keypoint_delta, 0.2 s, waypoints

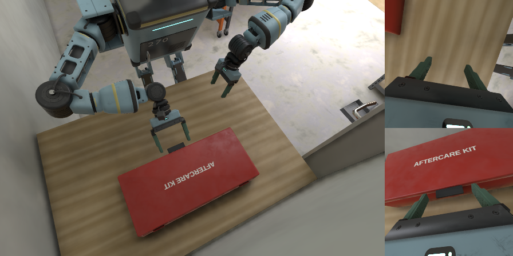R -33 769 318, 36 62 -70, -89 1 -45, 105. L 154 771 590, -27 94 -22, -47 7 88, 80. Base. Camera 1690, 4 89 45, 100 -5 0

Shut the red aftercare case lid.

R490486516501508506492507502 L500500500 B500500500
